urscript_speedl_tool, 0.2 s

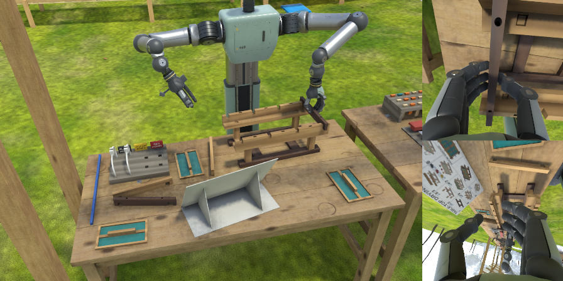R -149 871 1513, 54 82 -20, -9 29 95, 34, tips 0 -26 145, 23 25 147, 0 25 146, -23 25 146. L 498 1048 1685, 3 100 0, -97 3 -23, 10, tips 0 15 145, 23 -13 146, 0 -13 146, -23 -13 146. Base. Camera 1251, -3 59 81, 100 6 0

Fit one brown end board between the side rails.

speedl(in_tool([0.000, 0.000, 0.000, 0.00, 0.00, 0.00]), a=5) # right
rq_move(186) # right
set_thumb([0.000, 0.000, 0.000]) # right
set_index([0.000, 0.000, 0.000]) # right
set_middle([0.000, 0.000, 0.000]) # right
set_ring([0.000, 0.000, 0.000]) # right
speedl(in_tool([-0.002, 0.010, 0.002, 0.00, 0.00, 0.00]), a=5) # left
rq_move(255) # left
set_thumb([0.000, 0.000, 0.000]) # left
set_index([0.000, 0.000, 0.000]) # left
set_middle([0.000, 0.000, 0.000]) # left
set_ring([0.000, 0.000, 0.000]) # left
set_base([0.000, 0.000, 0.00])
